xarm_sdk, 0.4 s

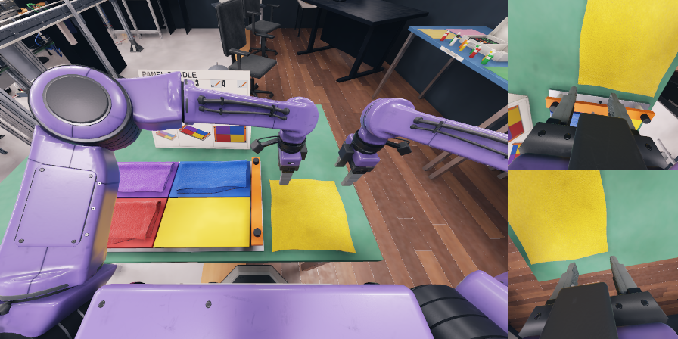R 424 -281 122, 0 0 -100, 100 -1 0, 61. L 426 -91 122, 0 0 -100, -100 1 0, 59. Base. Head 0 54. Camera 121 0 560, 58 0 -81, 0 -100 0
right.set_servo_cartesian([423.7, -280.5, 122.1, 179.8, 0.0, 89.3])
right.set_gripper_position(552)
left.set_servo_cartesian([426.3, -90.8, 122.1, 180.0, 0.2, -90.7])
left.set_gripper_position(532)
base.move(0.0, 0.0, 0.0)
head.move(0.1, 54.3)

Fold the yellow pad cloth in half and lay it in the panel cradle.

right.set_servo_cartesian([424.9, -280.6, 121.4, 179.8, 0.0, 89.3])
left.set_servo_cartesian([427.6, -90.8, 121.4, 179.9, 0.2, -90.7])
base.move(-78.8, 0.0, 0.0)
